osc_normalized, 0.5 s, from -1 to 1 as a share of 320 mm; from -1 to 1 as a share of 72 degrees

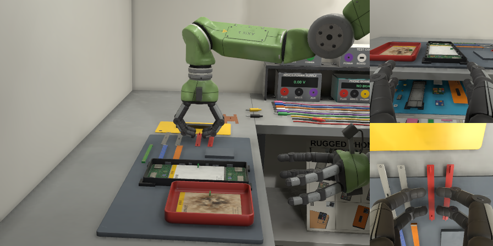R 494 -319 16, 0 0 -100, -100 -1 0, 15, tips 18 -16 131, 18 15 131, -18 15 130, -18 -15 130. L 302 4 27, 99 1 -17, 1 -100 0, 126, tips 18 74 147, 18 -74 147, -18 -74 146, -18 74 147. Base. Camera 428 1026 379, 7 -97 -24, -100 -8 1

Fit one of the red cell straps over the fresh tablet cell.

[-0.002, 0.000, -0.039, 0.000, 0.000, 0.000, 0.77, 0.000, 0.000, 0.000, 0.000, 0.000, 0.000, 0.000, 0.000, 0.000, 0.000, 0.000, 0.000, 0.000, 0.000, 0.000, 0.000, 0.000, 0.000, -1.00, 0.000, 0.000, 0.000, 0.000, 0.000, 0.000, 0.000, 0.000, 0.000, 0.000, 0.000, 0.000, 0.000, 0.000, 0.000]
